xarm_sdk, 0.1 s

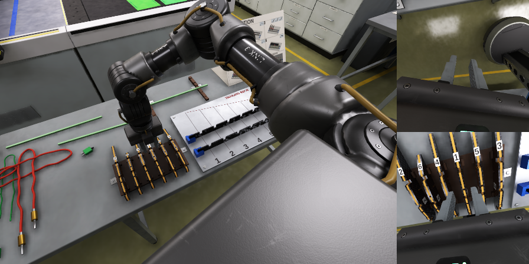R 512 -151 941, 0 0 -100, -19 -98 0, 32. L 367 448 973, 0 0 -100, -53 -85 0, 26. Base. Camera 109 -47 1519, 48 -39 -79, -63 -78 0
right.set_servo_cartesian([512.3, -150.9, 941.1, 180.0, 0.0, -10.9])
right.set_gripper_position(250)
left.set_servo_cartesian([367.2, 447.8, 972.9, 180.0, -0.1, -31.8])
left.set_gripper_position(204)
base.move(0.0, 0.0, 0.0)

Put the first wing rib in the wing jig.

right.set_servo_cartesian([490.0, -146.7, 918.9, 180.0, 0.0, -10.8])
right.set_gripper_position(253)
left.set_servo_cartesian([367.1, 447.6, 973.0, 180.0, -0.1, -31.8])
